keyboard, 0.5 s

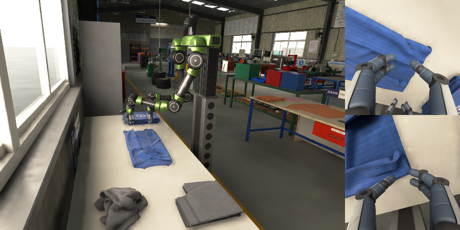R -183 657 1977, 0 100 0, -2 0 100, 30, tips 0 -24 145, 12 23 147, -12 23 146. L -344 631 1851, 1 100 0, -58 1 82, 30, tips 0 24 145, 12 -23 146, -12 -23 146. Base. Camera 746, 1 28 96, 100 -3 0

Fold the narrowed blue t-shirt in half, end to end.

R> d10 f8 q3 L> a24 f27 w45 e4
